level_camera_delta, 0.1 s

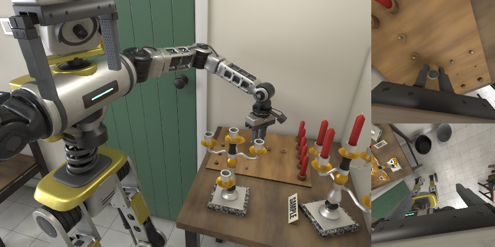R -143 116 349, 0 100 0, -46 0 -89, 110. L 269 589 874, 0 100 0, -88 0 -48, 26. Base. Camera 648, -2 50 87, 100 3 0

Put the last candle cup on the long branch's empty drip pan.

R500500500 L487447482500458500494 B500500500
